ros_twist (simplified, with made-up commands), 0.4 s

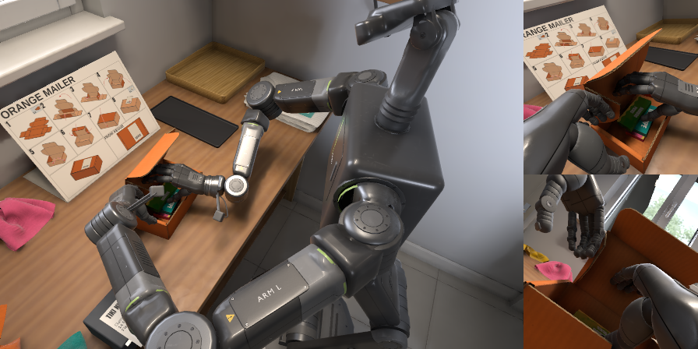R 514 4 84, 79 11 -60, 59 8 80, 85, tips 15 0 124, 21 100 125, 4 100 125, -12 101 122, -28 100 105. L 498 107 136, -21 -40 -89, -74 66 -12, 60, tips 15 -8 124, 21 -81 126, 4 -86 125, -12 -86 122, -26 -83 111. Base. Camera 166 574 856, 8 -68 -73, -97 -22 10

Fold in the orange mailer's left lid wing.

right_twist: {linear: {x: 0.000, y: 0.000, z: 0.000}, angular: {x: 0.00, y: 0.00, z: 0.00}}
right_gripper: {position: 0.096}
right_thumb: {thumb_x: 0.003, thumb_y: -0.001, thumb_z: 0.002}
right_index: {index_x: 0.000, index_y: 0.000, index_z: 0.000}
right_middle: {middle_x: 0.000, middle_y: 0.000, middle_z: 0.000}
right_ring: {ring_x: 0.000, ring_y: 0.000, ring_z: 0.000}
right_little: {little_x: 0.000, little_y: 0.000, little_z: 0.000}
left_twist: {linear: {x: 0.032, y: 0.074, z: 0.016}, angular: {x: 0.26, y: -0.05, z: 0.46}}
left_gripper: {position: 0.062}
left_thumb: {thumb_x: 0.000, thumb_y: 0.000, thumb_z: 0.000}
left_index: {index_x: 0.000, index_y: -0.006, index_z: 0.000}
left_middle: {middle_x: 0.000, middle_y: 0.000, middle_z: 0.000}
left_ring: {ring_x: 0.000, ring_y: 0.000, ring_z: 0.000}
left_little: {little_x: 0.001, little_y: 0.002, little_z: 0.001}
cmd_vel: {linear: {x: 0.000, y: 0.000}, angular: {z: 0.000}}
